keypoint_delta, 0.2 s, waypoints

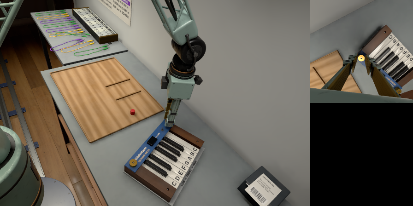R 144 639 589, 0 100 0, 4 0 -100, 33. Base. Camera 732, 9 69 72, 99 -13 0

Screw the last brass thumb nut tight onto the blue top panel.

R500501500510499487490499514 B500500500
